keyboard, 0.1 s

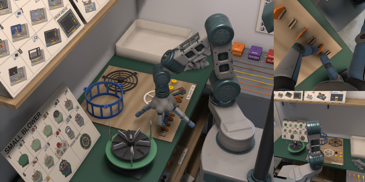R 93 1312 1347, 7 100 -2, -35 0 -94, 13, tips 0 -16 158, 124 0 138, 0 16 157, -124 0 138. Base. Camera 2218, -1 64 77, 100 2 0

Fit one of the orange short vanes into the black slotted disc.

> f6
